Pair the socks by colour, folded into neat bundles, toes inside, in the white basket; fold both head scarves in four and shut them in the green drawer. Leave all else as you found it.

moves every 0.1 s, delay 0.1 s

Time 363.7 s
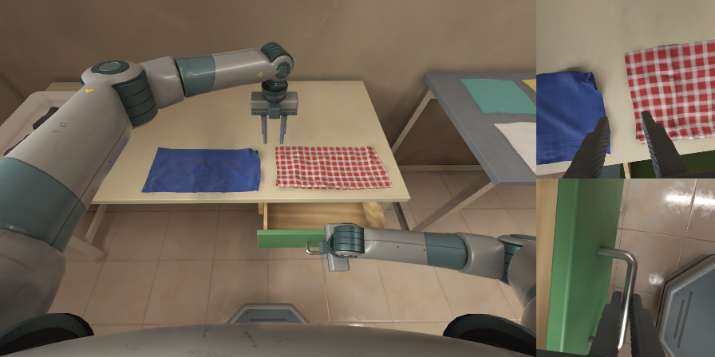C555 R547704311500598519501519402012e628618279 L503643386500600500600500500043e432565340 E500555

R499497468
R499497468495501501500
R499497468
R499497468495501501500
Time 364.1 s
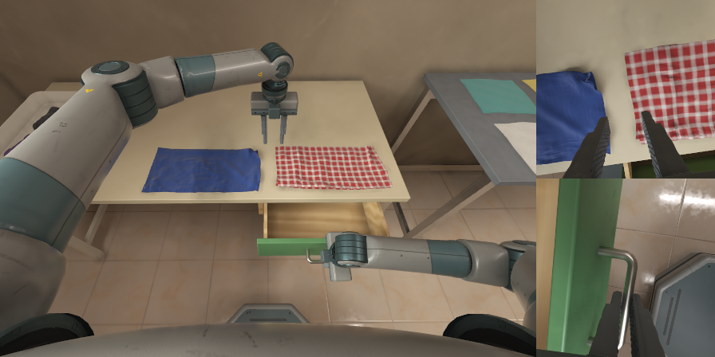C555 R548704303500599515501515401012e629619276 L503643387500600500600500500043e432565340 E500555

R499497468
R499497468495501501500e503500495
R499497469
R499497470496501501500
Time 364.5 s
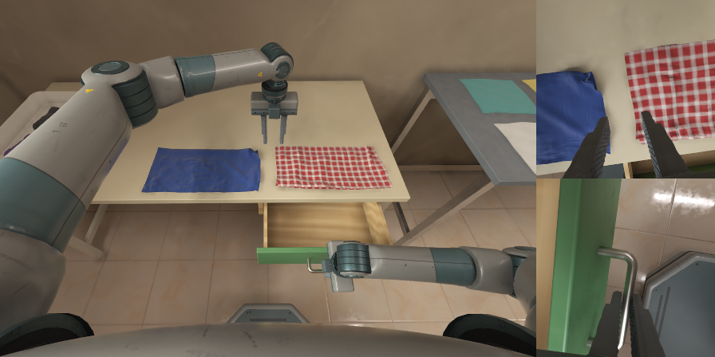C555 R547703295500599513501513401012e629620274 L503643387500600500600500500043e432565340 E500555

R499497476
R499497482
R499497488497501501500
hold
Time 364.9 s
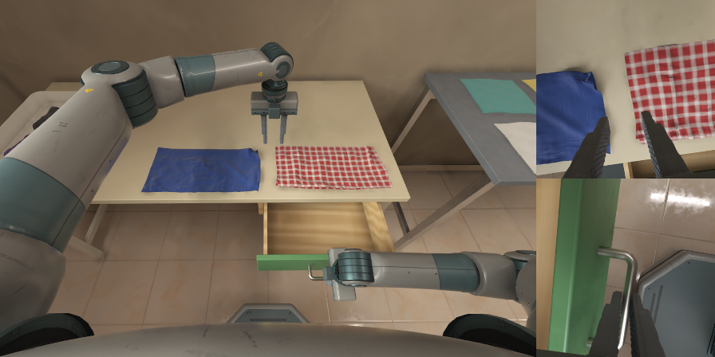C555 R548703291500599512501512401012e630620272 L503643387500600500600500500043e432565341 E500555

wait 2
R499497492
R499497490
R499497487
R499497486497501500500
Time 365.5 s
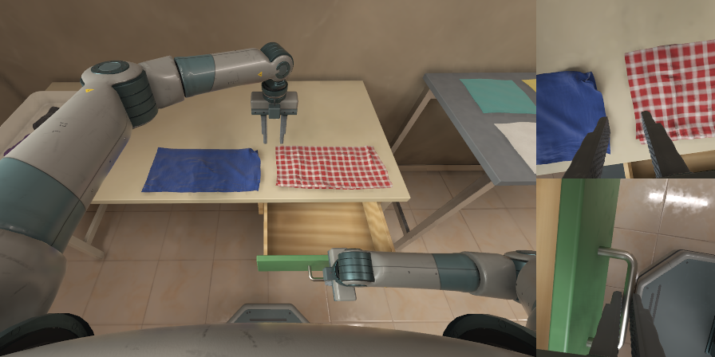C555 R548703290500599511501511401012e630620272 L503643387500600500600500500043e432565340 E500555

R499497485
R499497485
R499497484497501500500
R499497484
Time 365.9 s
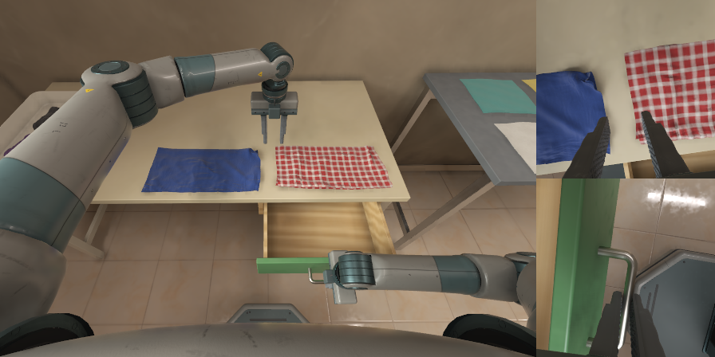C555 R548703288500600510501510401012e630620271 L503643387500600500600500500043e432565341 E500555

R499497484
R499497484497501501500
R499497484
R499497484497501501500
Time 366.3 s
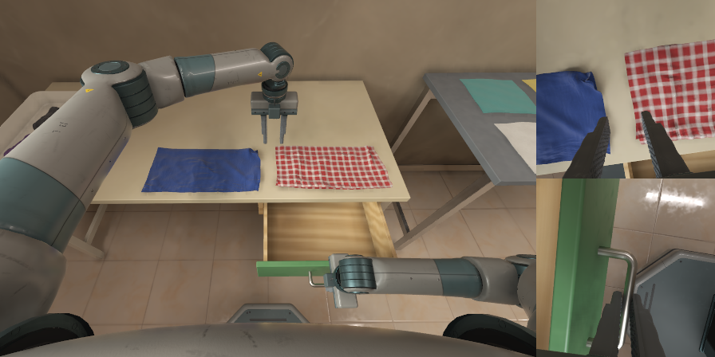C555 R548703285500600509501509400012e630621270 L503643387500600500600500500043e432565341 E500555

R499497484497501501500
R499497484
R499497484497501501500
R499497484
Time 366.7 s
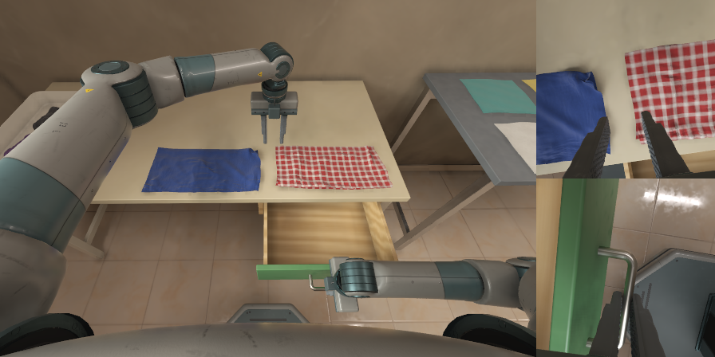C555 R548703283500600508501508400012e630621269 L503643387500600500600500500043e432565341 E500555

R499497484496501501500
R499497484
R499497484
R499497484
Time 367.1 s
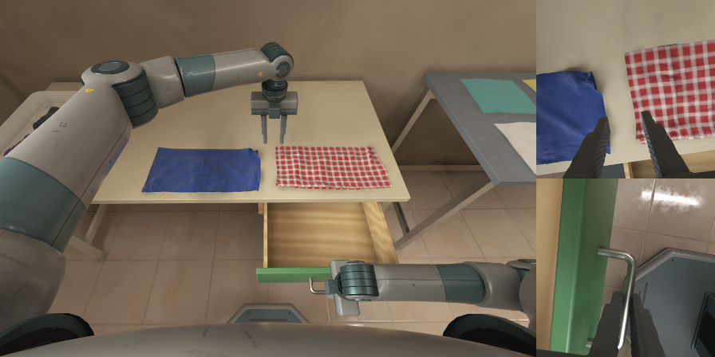C555 R548703280500600507501507400012e631621268 L503643387500600500600500500043e432565341 E500555

R499497484497501500500
R499497484
R499497484
R499497484497501500500
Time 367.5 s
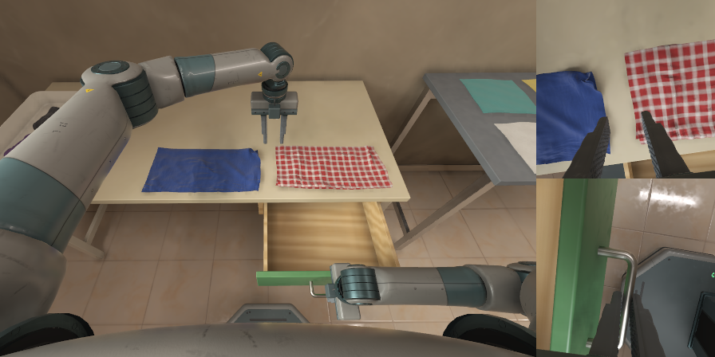C555 R548703278500600506501506400012e631622267 L503643387500600500600500500043e432565341 E500555

R499497484
R499497484496501501500
R499496484
R499496484
